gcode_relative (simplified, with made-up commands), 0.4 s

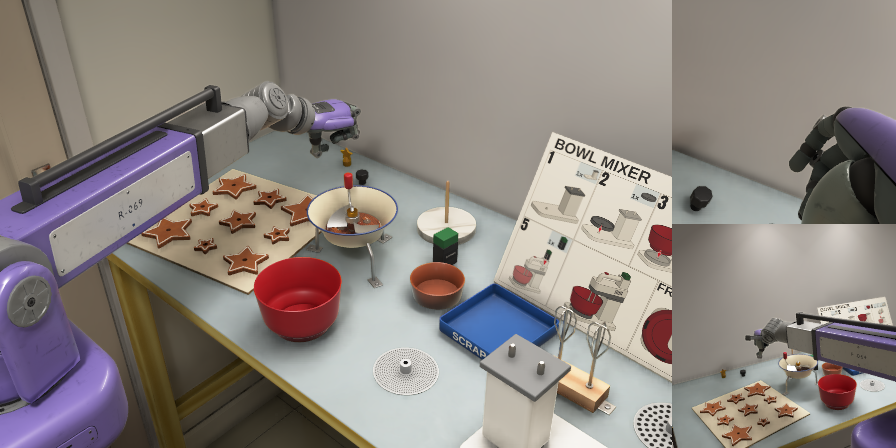R 783 175 1010, 38 10 -92, 91 -23 35, 25, tips 16 16 107, 16 77 106, 6 36 87, -9 32 78, -19 33 70. Base. Camera -107 -759 1683, 57 61 -56, 71 -71 -5

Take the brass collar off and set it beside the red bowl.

G91 G1 X-65.9 Y-75.2 Z3.0 A1.0 B10.8 C-20.2 S11.4
M100 (thumb) 0.8 5.3 -1.8
M100 (index) 0.9 -4.8 -0.9
M100 (middle) 0.1 -0.9 -1.6
M100 (ring) 0.0 -1.0 -0.7
